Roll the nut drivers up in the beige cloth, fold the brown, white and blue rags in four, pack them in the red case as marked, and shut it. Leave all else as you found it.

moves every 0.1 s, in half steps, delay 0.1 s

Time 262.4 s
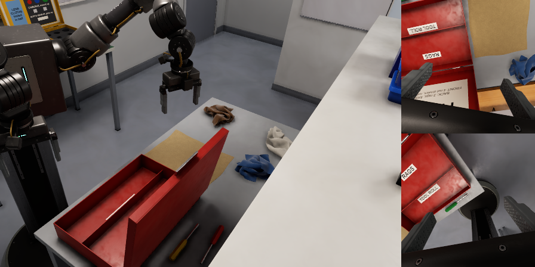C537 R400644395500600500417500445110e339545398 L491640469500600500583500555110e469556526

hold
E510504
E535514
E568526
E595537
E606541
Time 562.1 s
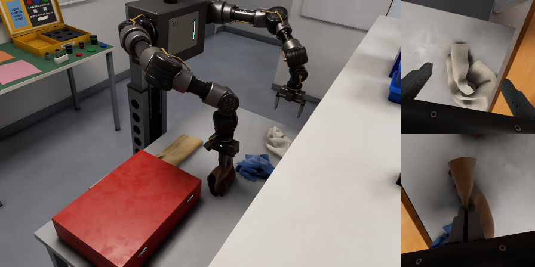C537 R534710475507600495417509556003e475612478 L619704571500600500583500444110e596608623

R470502520498500497500
R470502520498500497500
R468504521498500494500
R468504521498500494500
R468504521496500495500
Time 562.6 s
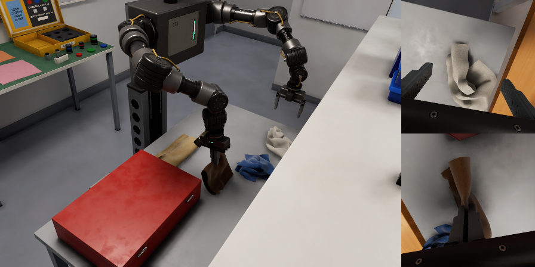C537 R527711479511599493418513555003e466613474 L619704571500600500583500444110e596608623

R470506520496500495500
R473510520496500495500
R474514519495500494500
R473518518495500494500
R470524517494500492500e477514492
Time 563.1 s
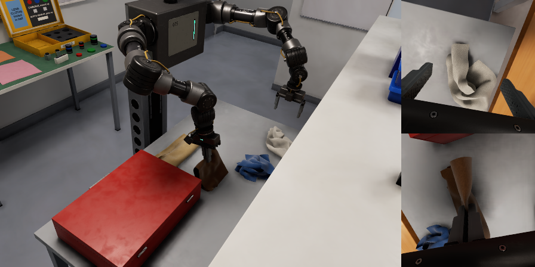C537 R519713485516598489419520555003e459614472 L619704571500600500583500444110e596608623

R472528519496500491500
R473530518496500491500
R475530516494500492500
R475532516494500492500
R476530515494500492500
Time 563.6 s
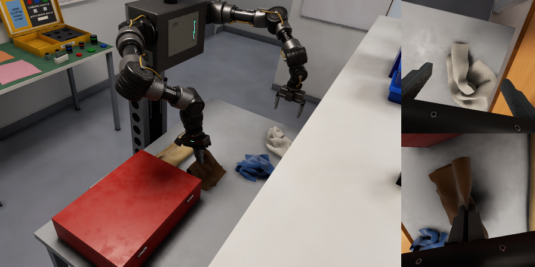C537 R512720489523596484421528554003e453620471 L619704571500600500583500444110e597608623

R478528517496500491500
R478526517496500491500
R476526515495500494500
R478526514496500495500
R480526513496500495500
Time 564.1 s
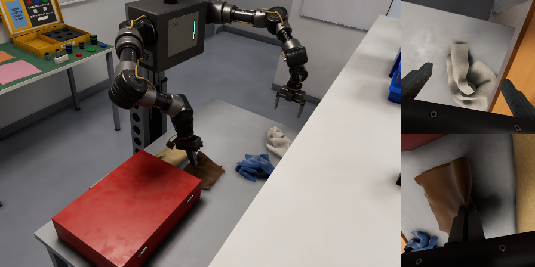C537 R506728493530593480423536553003e447627470 L619704571500600500583500444110e597608623

R484520512495500494500
R489514508
R494508505498498497500
hold
hold
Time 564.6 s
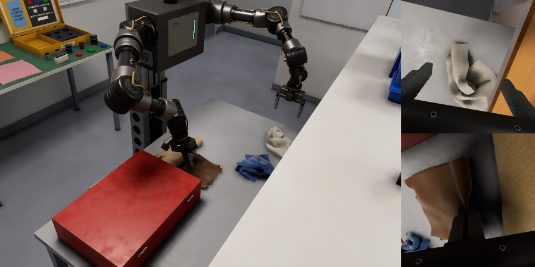C537 R503732496533592477424540551003e443632471 L619704571500600500583500444110e597608623

hold
R498500501500502500510 L498506501502510499480
R498498501500502500519 L494516502502520499460
L491524502500524500500
R501496502500500500516 L491528502500524500460
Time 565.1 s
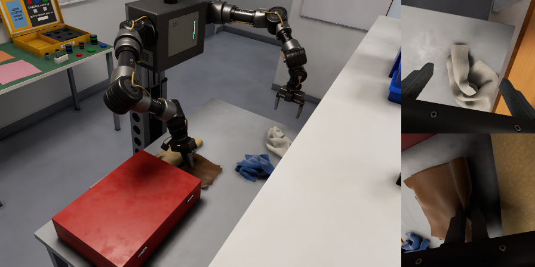C537 R502732496533591477424540551017e443632471 L619705571500600501579500439099e596608622

R500496503 L490532503500524500465
R500494503500500500510 L488534501500524500460
R498494501 L488536501500524500500e502528499
R496492501 L491534502500524500479e503532500
R492488503 L491534502500524500500
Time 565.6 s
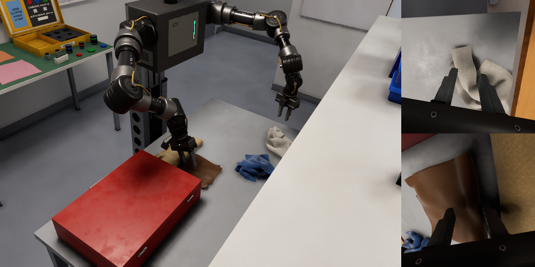C537 R502731496533591477424541551043e443632471 L616713571500600501564501423030e596613622

R489480506501500502500 L493534500500524500490
R486470511 L492534499499526498500
R484462512502500503503e505468496 L492532499499524498490e500530500
R484458512502500503500e508462497 L493532500500524500500
R490456510502500503500 L497530500500524500500
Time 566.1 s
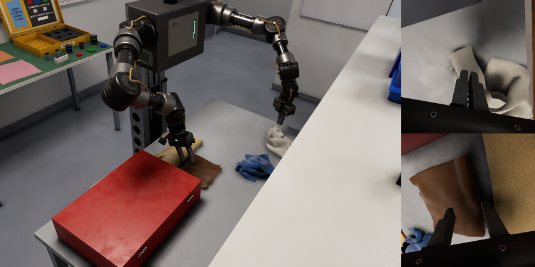C537 R499725498533592478424539552043e442628470 L614722571501600500546500411000e596620621

R498458511511502504500 L497528500500518500500
R508456511518502504500 L498524501500510500500
R518454514521504504500 L498524501500506500500e497528502
R526452518521504504500 L500524500499506498500
R533454520521502504500 L501522502500506500500
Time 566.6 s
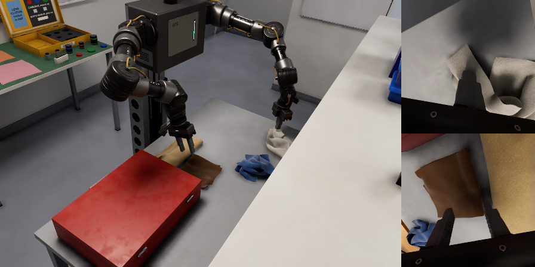C537 R499715501530594486424533556046e442618469 L613728571500600501534501406000e595626620

R534458522522502503500 L501518502500506500500
R529464518522504503500 L500514500500506500500
R521474514521502504500 L497510500500506500500
R512486509514502502500
L500502500
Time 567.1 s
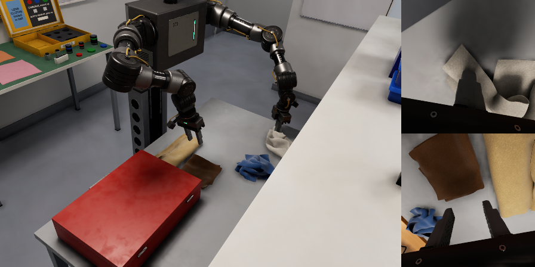C537 R507704506526596505425517563046e444611469 L613733571500600501528501404000e594629619

R501498502
hold
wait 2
L500502500
hold
L500504500
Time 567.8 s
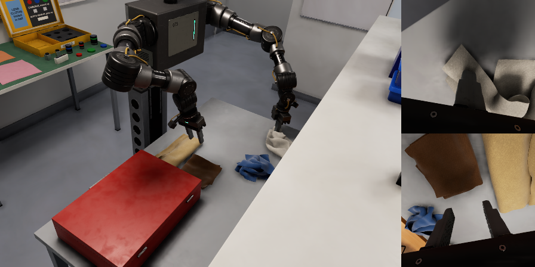C537 R508703506526596507425516564046e444611469 L613734571500600501528500404000e594630619

L500504500
hold
L499504506
L501504514
R500500500 L501502524
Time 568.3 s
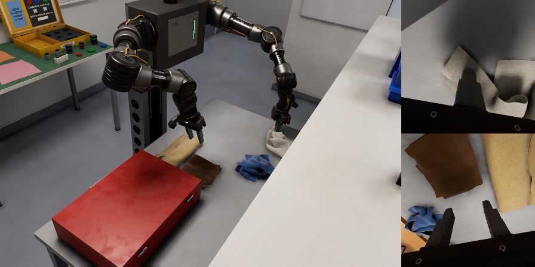C537 R508703506526596507425516564046e444611469 L613734571500600501528500404000e594630619

L501502532
L502502536
L503502540
L502504546
L502504549
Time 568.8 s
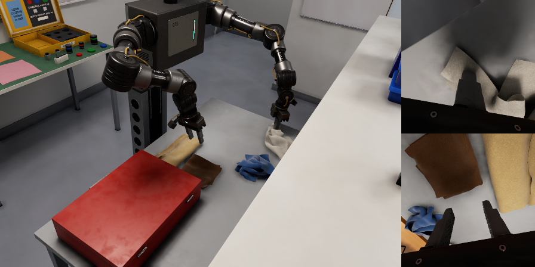C537 R508703506526596507425516564046e444611469 L613734579500600500527500404000e598629627

L502502549
L502502546
L501504544
L500504540500500500500
L502502536
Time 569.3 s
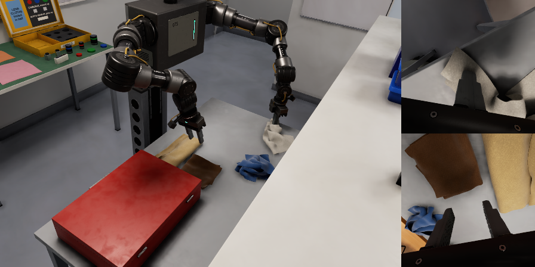C537 R508703506526596507425516564046e444611469 L614735590500600500527500404000e602627637

L503502530
L501504522
hold
hold
hold
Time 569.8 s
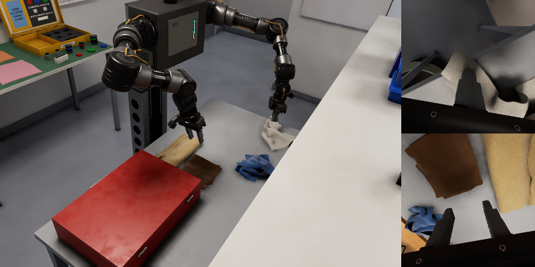C537 R508703506526596507425516564046e444611469 L614735596501600500528500404000e604626643

hold
hold
L501486502500502500510
L501474504501504502500
L502464503501504502500
L501466504500506500509
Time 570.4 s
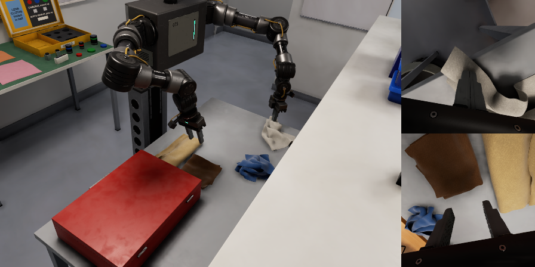C537 R508703506526596507425516564046e444611469 L614732596500600500526500403006e605624644

L502470503492512499500
L505480506484518499505
L510486510482522499500
L512488516480522500505
L513490518480522500500
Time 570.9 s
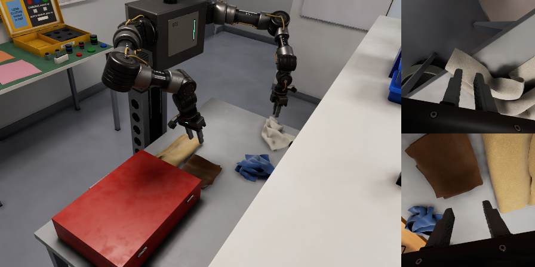C537 R508703506526596507425516564046e444611469 L615726598500600492514492401020e607620653

L513490520480522500505
L514490522480522500500
L514492522480522500505
L516494521479522498500
L513496518479522498500
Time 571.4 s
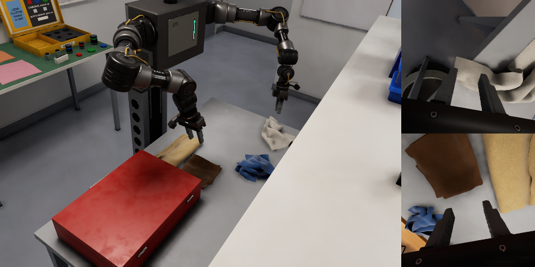C537 R508703506526596507425516564046e444611469 L619723603497597475495475403035e608619669

L510500517480522503500
L510504513479520506503
L510510513479520508500
L511514512477520510500
L510518513477520510500
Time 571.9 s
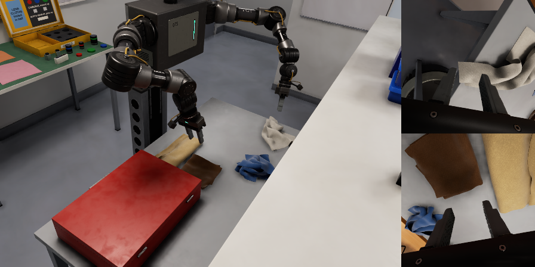C537 R508703506526596507425516564046e444611469 L622724607488590459478457412038e607622680

L508520511479520508504
L508522511479518508500
L509524508479518508500
L508520507479520508500
L505518506479520508503
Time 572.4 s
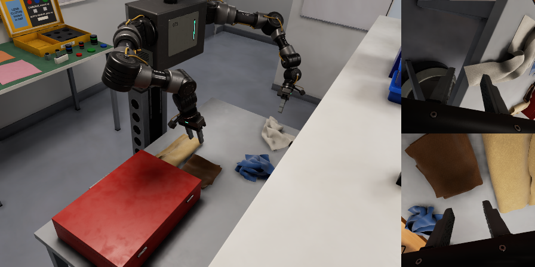C537 R508703506526596507425516564046e444611469 L624729610473580446469440427042e606631682

L502514506477520510500
L501510504479518508500
L500506500486512505500
hold
hold
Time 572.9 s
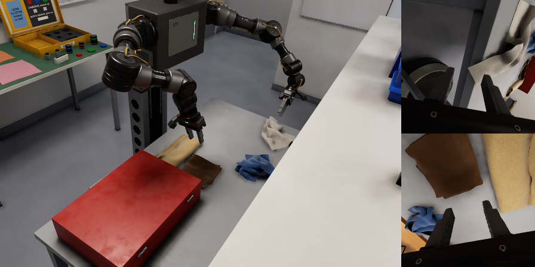C537 R508703506526596507425516564046e444611469 L625732611459567439463426444045e605640677

hold
hold
L496508495497506500500
L489518488496512501497
L484522482495514504500
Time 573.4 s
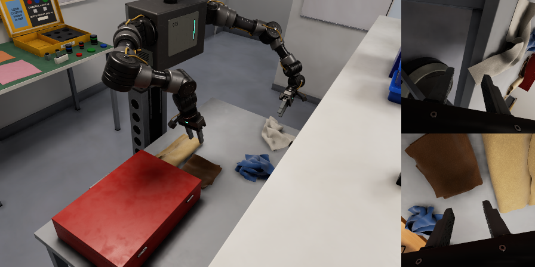C537 R508703506526596507425516564046e444611469 L624733610457566439461425446045e604641676

L483520480497514502500
L482512483498510501496
L482506483500506500490
L482502483500504500500
L485500484500504500494
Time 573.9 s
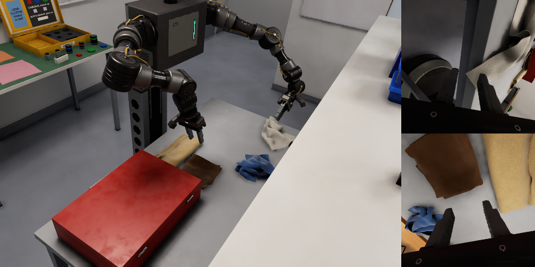C537 R508703506526596507425516564046e444611469 L620737605450565442458424451032e603646669

L489500486
L492500489500502500491
hold
L496498498
L499498498500500500492
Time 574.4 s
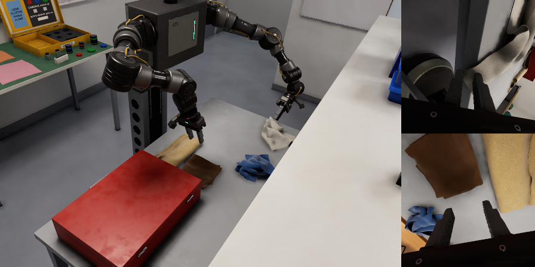C537 R508703506526596507425516564046e444611469 L618737603449565443457424452017e604645667

hold
L499500498
hold
L499500498500500500495
L500498500
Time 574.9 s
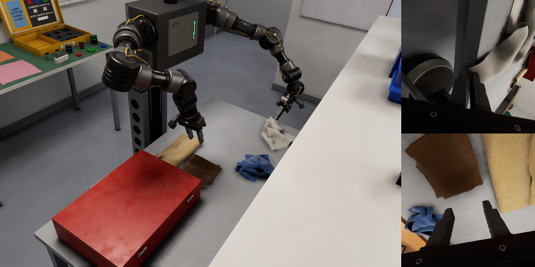C537 R508703506526596507425516564046e444611469 L617737602449565443457424452008e604645667

hold
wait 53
L506494508498498501507
L513486518497496502510
L518484524495494504500
L515486524495492504510
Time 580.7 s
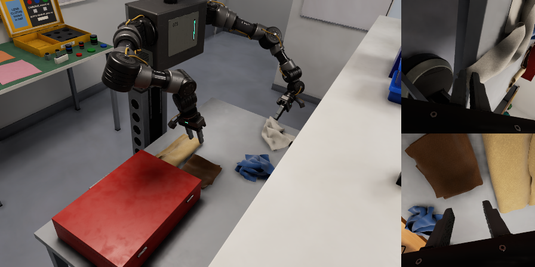C537 R508703506526596507425516564046e444611469 L618736603449564442458423452007e604645669

L510494517495492504500
L508500511494492505511
L505506506494494505500
L504510505494494505510
L501512504494492505500
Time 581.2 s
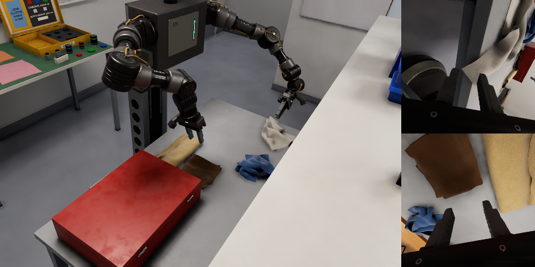C537 R508703506526596507425516564046e444611469 L622734608451559436464419454031e603647673

L502512503494492505511
L501510504495492504500
L501508502495492504500
L501504502
hold
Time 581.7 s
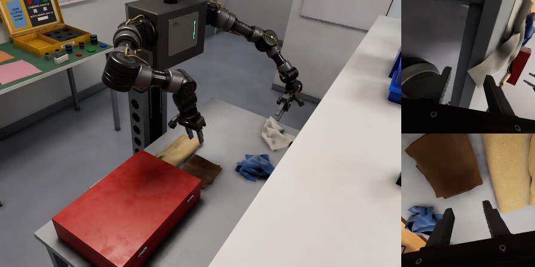C537 R508703506526596507425516564046e444611469 L622737608453554430470416455052e601652676

hold
hold
L495502494
L490504490
L486506485498500501500
L485506484
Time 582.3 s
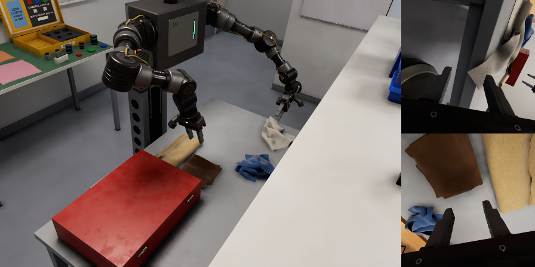C537 R508703506526596507425516564046e444611469 L621737608454553429471415456052e600653676

L483504480
L483500478
L484498479
L488500484
L493500490
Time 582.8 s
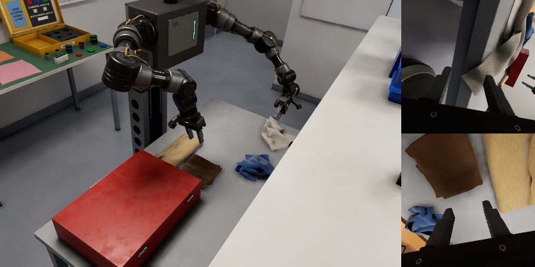C537 R508703506526596507425516564046e444611469 L617738603454552429471415456052e600654675

hold
hold
L500500500500500500491
hold
hold
L500498500
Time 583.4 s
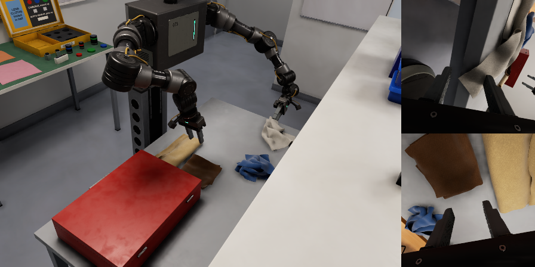C537 R508703506526596507425516564046e444611469 L616738601454552429471415456052e600654675

L500498500500500500491
hold
L498498501500500500492
hold
L501498502500500500491
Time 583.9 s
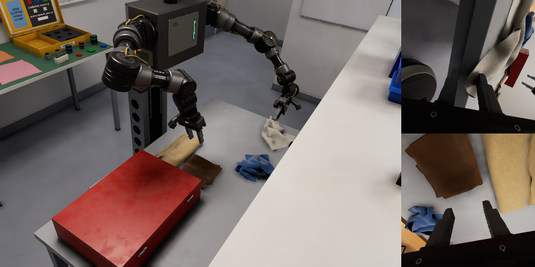C537 R508703506526596507425516564046e444611469 L616738601454552429471415456027e600653675

L502498503
L502502506502500499491
hold
L500504500502500499494
L500502500500500500494
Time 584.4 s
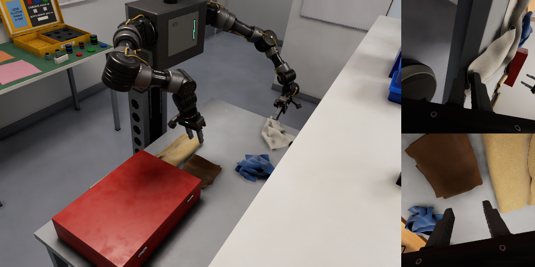C537 R508703506526596507425516564046e444611469 L617737602454552428471415457011e601652676

hold
L499508498503500500500
hold
hold
hold
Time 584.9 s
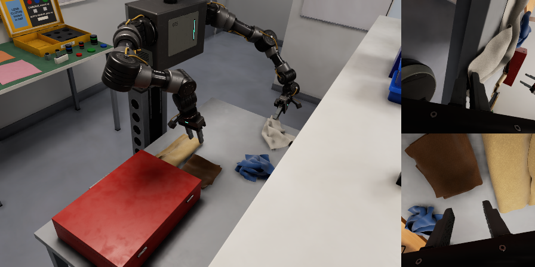C537 R508703506526596507425516564046e444611469 L617736602453552428471414457007e601652676

hold
L499504498
L497502500504500499500
L498500501
L498500501504498499490
hold
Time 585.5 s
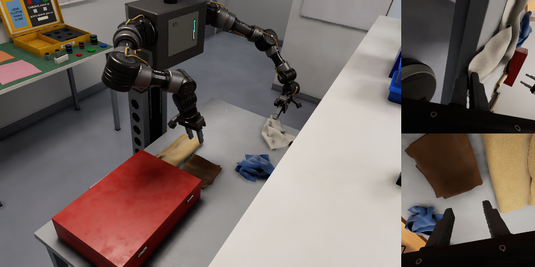C537 R508703506526596507425516564046e444611469 L617736602453552429471415456006e601651676

hold
hold
hold
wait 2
R502494503510498500500 L501488502508500494500
R506490508519496498504 L501470502516498491500
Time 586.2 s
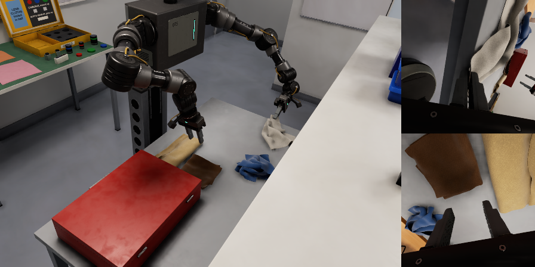C537 R507703506526596507425516564046e444611469 L617735602454553429472415456004e601651677

R509488508523496498500 L502450503519498488500
R507490510520496497506 L498438501519498488500
R508492511521496494500 L497434500519498488500
R511496512520496490500 L492438499519496488500
R514500512519496488500 L488438494518496491500
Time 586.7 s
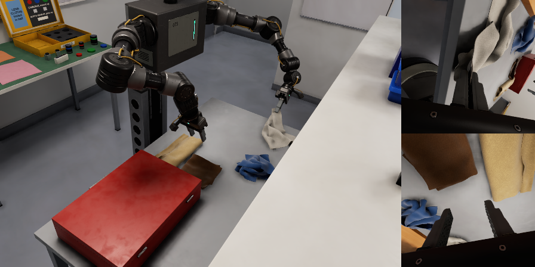C537 R510701508528593524423507563052e438612469 L617723602461567436465426443003e605634683

R514500512519496488503 L482434489518496491500
R515500514519496488500 L476434485520496490500e503432500
R515500514519496488500 L471434484520494490500
R516500515519496488500 L468434481520494490500
R515500514519496488504 L466436481520494490500
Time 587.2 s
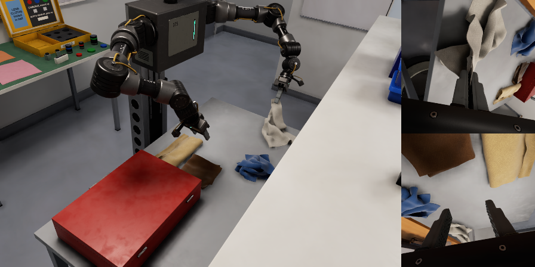C537 R513701512535584540421504561055e434617469 L612706599471579447462439430003e606618686

R515500514519496488500 L467436480520496490500
R515500514517496490503 L467436480520496490500
R514500515514496489500 L466438481517494492500
R514502515514498489500 L464438482514494495500
R512502513513500490500 L460436480512494496500e495446466
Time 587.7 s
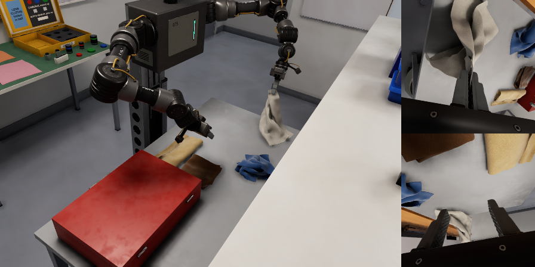C537 R517701515541574554419502559062e432621469 L603690595480589459461455419003e607604680

R512504513514500492504 L459434478512494496500e494444465
R514504515514498492500 L455434476512494496500e490442457
R514504515514498492500 L452434473512494496500e488442454
R514504515511498492500 L450432473512494496500e484438452
R514504515511498492505 L449432476512494496500e481440452
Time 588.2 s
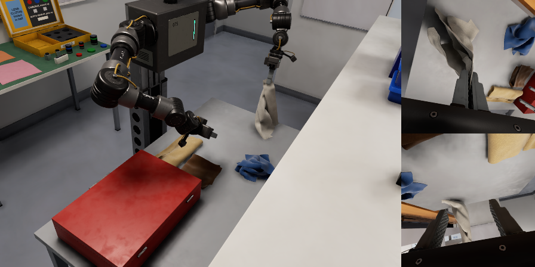C537 R521702519546563563419501558066e433626469 L592673589486594468465465413003e605590671

R514504515513498490500 L449434476512494496500e477440450
R514504515514500492500 L450438477512494496500e473442448
R512504513514500492500 L452440476510494497500e470442450
R512502513514498492504 L455444476510494497500
R510504513513498490500 L457448480512494496500
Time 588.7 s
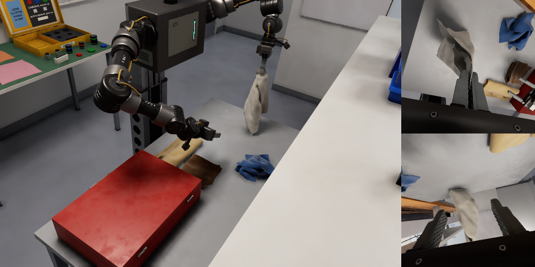C537 R524703522549552570418501557071e435632470 L580657583491597476469475408003e598575659

R510504513511500492500 L461454482512494496500
R508502511511500492500 L465458484512494496500
R507500510514498492504 L470464487512494496500
R505500506514498492500 L476472491512494496500
R504500505512498493500 L482480493510494497500
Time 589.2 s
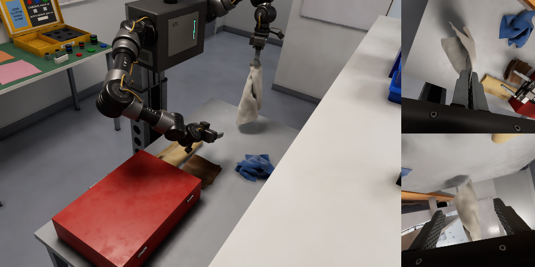C537 R527703525551541576417500556079e436637471 L570646578496599486473485405003e590564647

R502498503508500494500 L490490497506496498500
hold
hold
R501500502
hold
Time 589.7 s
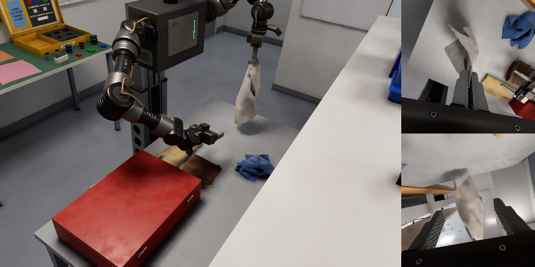C537 R527703526552534578417500556079e436640472 L568643577498600490476490404003e587561643

hold
hold
hold
hold
hold
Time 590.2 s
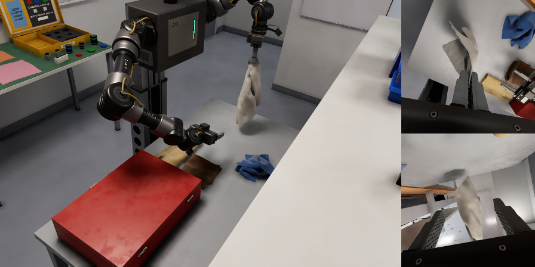C537 R527703526552534578417500556079e436640472 L568643577498600490475490404003e587561643

L500500500503498500500
hold
L500500500500500500500
hold
hold
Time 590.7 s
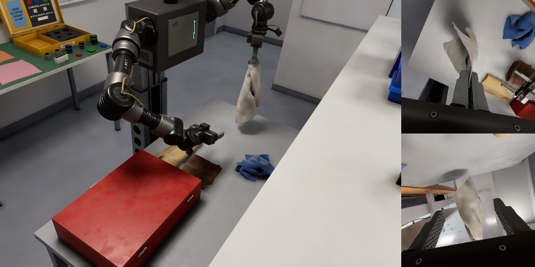C537 R527704526552534578417500556079e436640472 L568643577498600491476491403003e587561642

hold
hold
hold
hold
hold
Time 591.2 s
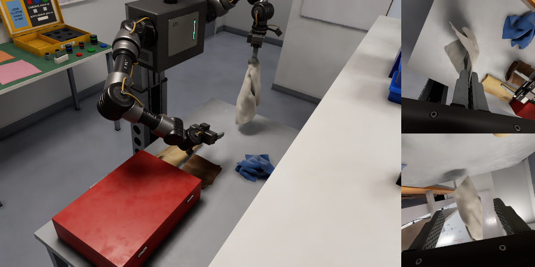C537 R527703526552534578417500556079e436640472 L568643577498600491476490403003e587561643

hold
hold
hold
hold
hold
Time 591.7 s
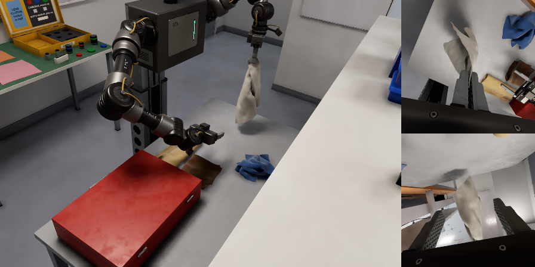C537 R527703526552534578417500556079e436640472 L568643577498600491476490403003e587561643

hold
hold
hold
hold
hold
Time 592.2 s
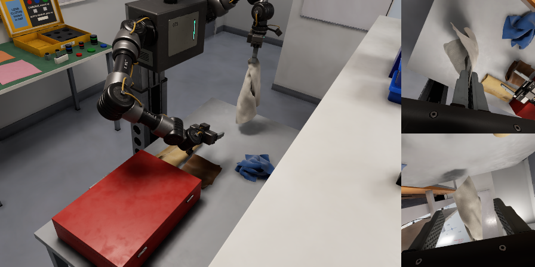C537 R527703526552534578417500556079e436640472 L568643577498600491476490403003e587561643

hold
hold
hold
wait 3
R501500502 L500498500502514499500
R502500503502500499500 L501498502502530499500
